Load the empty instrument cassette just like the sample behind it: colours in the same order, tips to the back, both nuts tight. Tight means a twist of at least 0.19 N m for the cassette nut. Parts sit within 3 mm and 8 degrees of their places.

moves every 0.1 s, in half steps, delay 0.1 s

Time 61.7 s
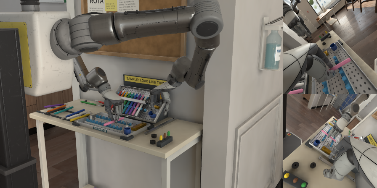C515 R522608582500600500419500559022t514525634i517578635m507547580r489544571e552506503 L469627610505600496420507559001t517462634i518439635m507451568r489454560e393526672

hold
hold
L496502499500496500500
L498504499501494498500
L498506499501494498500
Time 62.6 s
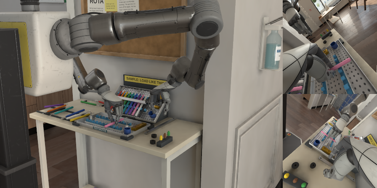C515 R521608582500600500419500559022t514525634i517578635m507547580r489544571e552506503 L469629610507600496417507555001t517462634i518439635m507451568r489454560e392530672

L496508499500500500500
hold
hold
hold
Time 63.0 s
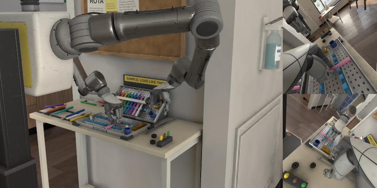C515 R521608582500600500419500559022t514525634i517578635m507547580r489544571e552506503 L469631610506600496417507555001t516462634i518439636m507451568r489454560e392532672

Lt500495499i500505499
Lt500501500i500501500
Li500499500
hold
Lt500501500i500499500
Li500499500
Lt500502500i500498500
hold
Lt500501500i500498500m500500502r500501502
Lt500499500i499498500r500501505
L498494499t500500501i499498500m500501507r500501506
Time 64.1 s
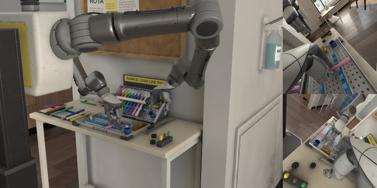C515 R521608582500600500419500559022t514525634i517578635m507547580r489544571e552506503 L469631610506600496417507555006t516466634i518436636m507451568r489454561e392532672

L498484499m500503506r500501506
L495464502m500501507r500501505
L492442506m500500506r500501504
L478442520496500499500m500499504r500501503
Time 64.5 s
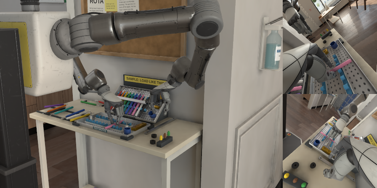C515 R521608582500600500419500559022t514525634i517578635m507547580r489544571e552506503 L469628611506600496417507555006t516466635i517433636m507454576r489456568e392529673

L458458542493500495500
L434478566490502492500m500500501
L417492585488504492500
L408500595486504491500
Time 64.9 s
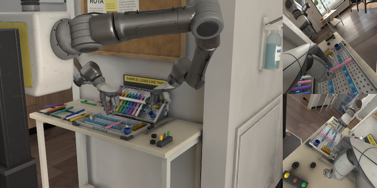C515 R522608582500600500419500559022t514525634i517578635m507547580r489544571e552506503 L462619618510599493417512555006t516466635i517433636m507453580r489457571e378522676

L406502599486502491500
L406504599486502491500
L406504599486504491500
L406502599486504491500
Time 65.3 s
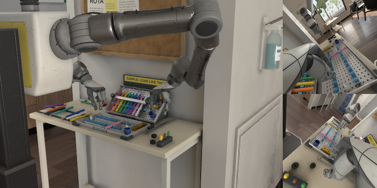C515 R521608582500600500419500559022t514525634i517578635m507547580r489544571e552506503 L444618638516597483420523555006t516466635i517434636m507453580r489457571e349525676

L406502599486504493500
L404504600486504493500
L404504600486504491500
L401502597488504492500
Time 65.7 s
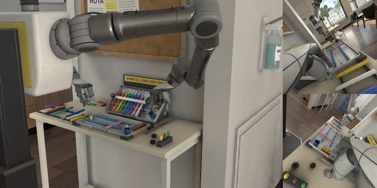C515 R521608582500600500419500559022t514525634i517578635m507547580r489544571e552506503 L425619658522594473423533555006t516466635i517434636m507453580r489457571e333525672

L396502593491502495500
L389502588492502497500
L387502579
L389500576496502499500
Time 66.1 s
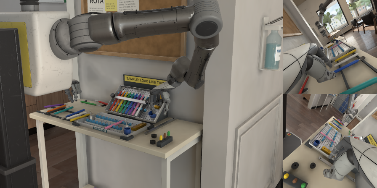C515 R521608582500600500419500559022t514525634i517578635m507547580r489544571e552506503 L405619677526591466426541553006t516466635i517434636m507453580r489457571e326527670

L389502574e503518499
L396512567498502499500
L409528559
L432538542
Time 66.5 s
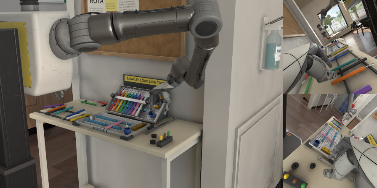C515 R521608582500600500419500559022t514525634i517578635m507547580r489544571e552506503 L382619693527589464427544553006t516466635i517434636m507453580r489457571e325530669

L460534524499500502500
L482524509
L494512500
L499502497
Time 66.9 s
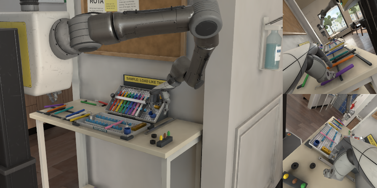C515 R521608583500600500419500559022t514525634i517578635m507547580r489544571e552506503 L373626699527589463427544553006t516466635i517434636m507453580r489457571e328541668

hold
hold
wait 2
L501498496
L504496495
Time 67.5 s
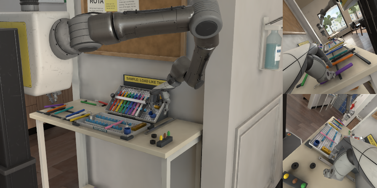C515 R521608582500600500419500559022t514525634i517578635m507547580r489544571e552506503 L373627699527589464427544553006t516466635i517434636m507453580r489457571e328541669

hold
hold
L499498497
L499500497
L499506497t500501500i499499500
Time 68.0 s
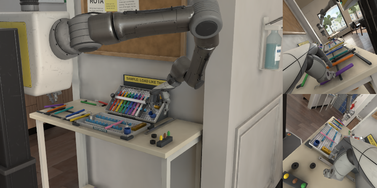C515 R521608582500600500419500559022t514525634i517578635m507547580r489544571e552506503 L373626699527589464427543553006t516466635i517434636m507453580r489457571e328541669

L499514497
L499520497500502500500
L499522497
L501518496
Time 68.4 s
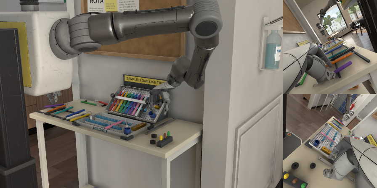C515 R521608582500600500419500559022t514525634i517578635m507547580r489544571e552506503 L373629699527589463427544553008t516467635i516433636m507453580r489457571e330544668

L501512496
hold
L499502497
Lt500502500
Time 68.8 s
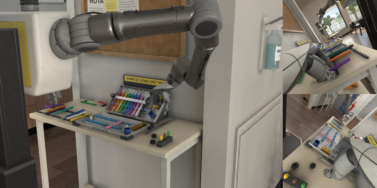C515 R521608582500600500419500559022t514525634i517578635m507547580r489544571e552506503 L373632699527589463428544554006t516465634i516433636m507453580r489457571e331547668

Lt500503500
Lt500499500i500503500
L499500496t501497501i501506500
Li501506500
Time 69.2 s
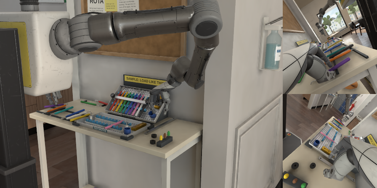C515 R521608582500600500419500559022t514525634i517578635m507547580r489544571e552506503 L373632699526589463428544554005t516464634i516433636m507453580r489457571e332548668

Lt501497501i501507500
Lt500498499i501505498
Lt500494497i501509496m500500498r500500498
Lt501489496i502512495m500500496r500500497
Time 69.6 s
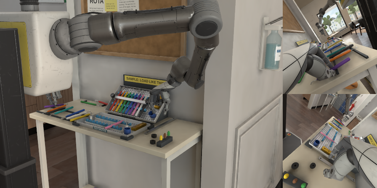C515 R521608582500600500419500559022t514525634i517578635m507547580r489544571e552506503 L373632699527589463428544554000t516462635i517437637m507453580r489457571e332547668

Lt501489496r500500497
L499496497t501489496m500500497r500500497
L499488497t501490496m500500497r500500497
L501472496t501490497m500500497r500500497
